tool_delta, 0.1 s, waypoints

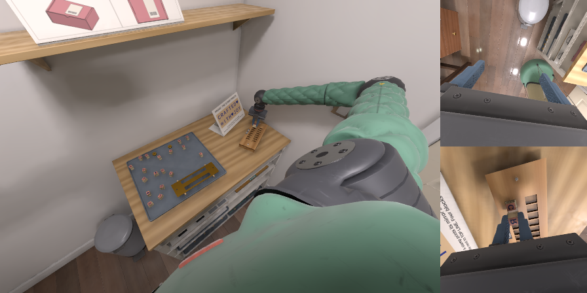R 248 710 811, 0 100 0, 87 0 -49, 18. L -685 498 -30, 0 100 0, 78 0 62, 110. Base. Head -38 49. Camera 782, 0 76 65, 100 0 0

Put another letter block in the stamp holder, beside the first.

R499500500500500501491 L500499500500500500500 B500500500 E505500
